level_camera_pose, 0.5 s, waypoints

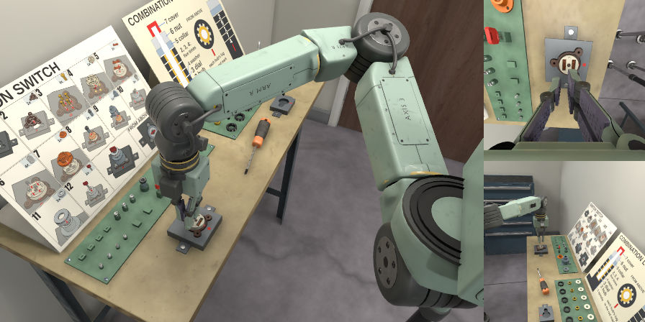R -88 563 416, -1 100 0, 93 1 -36, 11. Base. Camera 1457, 2 71 71, 100 -4 0
R478641354499600500593501464011 B500500500

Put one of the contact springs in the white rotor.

R442643335500600500600500506015
